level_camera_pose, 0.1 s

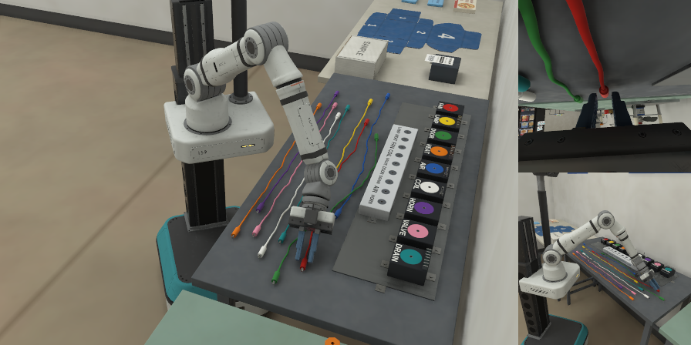R 116 970 969, -21 58 -78, 97 1 -26, 21. Base. Camera 994, 0 59 81, 100 0 0
R529743492479558422597501474021 B500500500

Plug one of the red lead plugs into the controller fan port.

R529744492479558422597501474021
